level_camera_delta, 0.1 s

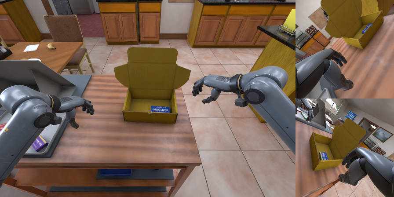R 221 389 400, -17 97 19, -62 -26 74, 29, tips 16 24 124, 26 70 124, 6 70 125, -15 70 121. L -266 446 333, 2 100 1, -42 2 -91, 60, tips 16 -8 123, 27 -85 125, 6 -85 124, -16 -85 121. Base. Head 0 45. Camera 1398, 0 71 71, 100 0 0

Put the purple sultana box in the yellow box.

R500500500500500500499t500500500m500500500r500500500 L434506477500508501501t500501500i500500500m500500500r500500500 B500500500
